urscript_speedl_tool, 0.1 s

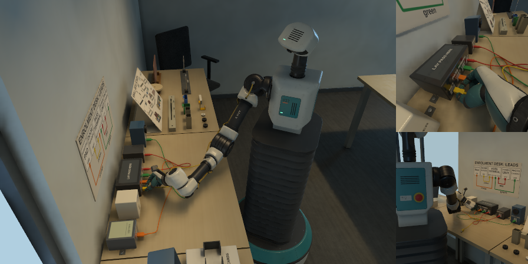R -258 1014 984, -67 73 -13, -16 4 99, 1, tips 15 36 123, 16 60 125, 6 45 63, -10 43 56, -22 42 51. Base. Camera 1048, -1 58 82, 100 1 0

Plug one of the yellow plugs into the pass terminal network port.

speedl(in_tool([0.004, -0.001, 0.003, 0.00, 0.00, 0.00]), a=5)
rq_move(255)
set_thumb([0.000, 0.000, 0.000])
set_index([0.000, 0.000, 0.000])
set_middle([0.000, 0.000, 0.000])
set_ring([0.000, 0.000, 0.000])
set_little([0.000, 0.000, 0.000])
set_base([0.000, 0.000, 0.00])
